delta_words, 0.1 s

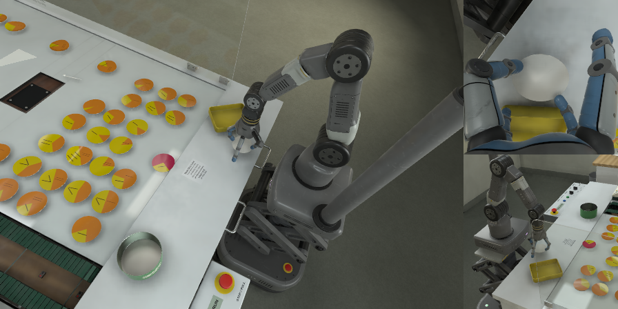R 166 758 590, 1 100 0, -92 1 38, 62, tips 0 -38 118, 81 0 120, 0 38 118, -80 0 119. Camera 803, 14 81 57, 99 -17 0

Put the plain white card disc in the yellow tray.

R up 10 tipaway 0 close 15t500510497i499500501m500485496r504500502
